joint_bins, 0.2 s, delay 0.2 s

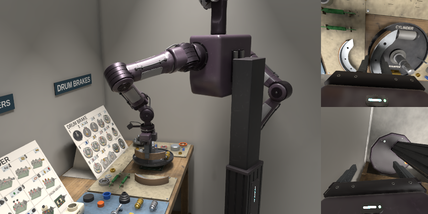R joints -56 1 1 92 0 -36 135, 26 -233 727, 0 -1 -100, -71 71 -1, 110. L joints 60 72 -104 124 -57 -30 163, 266 269 946, 0 0 -100, 49 -87 0, 32. Torso joints 923. Base. Camera -675 1167 1502, 67 -70 -24, -73 -68 -2

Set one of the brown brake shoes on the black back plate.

128 128 128 128 128 128 128 255 123 124 126 122 135 126 124 52 128 128 128 128
